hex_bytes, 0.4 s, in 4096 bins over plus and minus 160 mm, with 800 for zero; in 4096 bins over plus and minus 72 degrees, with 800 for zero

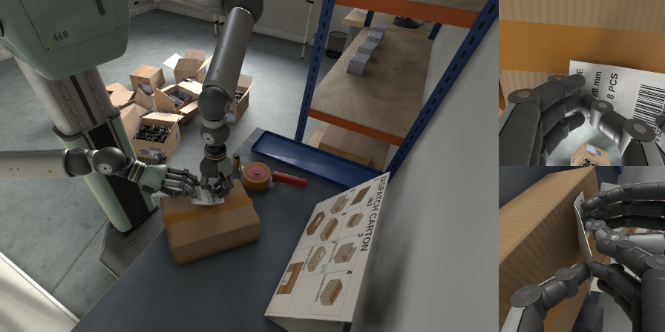R -157 628 490, 87 49 -5, 49 -87 -3, 0, tips 0 0 141, 23 23 146, 0 13 144, -23 23 147. L -80 645 517, -4 100 -1, -94 -4 -34, 0, tips 0 7 145, 23 -6 146, 0 -7 147, -23 -3 146. Base. Camera 776, 3 72 70, 100 -4 0

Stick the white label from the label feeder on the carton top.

8068017FD800800800FFF8008008008008008008008008008008008007FD819899800800800FFF8006E874480088D7B88008A37AF8008927B4800800800
